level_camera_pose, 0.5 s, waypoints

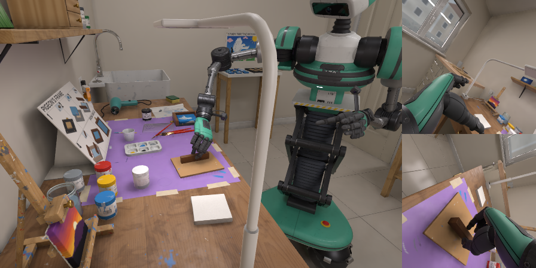R -17 437 795, -47 86 -18, 36 0 -93, 11, tips 15 28 124, 15 65 126, 6 44 74, -10 40 66, -21 39 60. L 405 261 677, -98 12 -18, -13 35 93, 96, tips 15 12 123, 21 -106 124, 4 -106 125, -13 -107 122, -28 -104 102. Base. Camera 1223, 0 41 91, 100 -1 0
R496609449453586482536500407011t500500500i500500500m500500500r500500500l500500500 L601565419402512482487535593096t500500500i500500500m500500500r500500500l500500500 B500500500

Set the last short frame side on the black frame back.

R496609449453586482536500407000t501504500i501494500
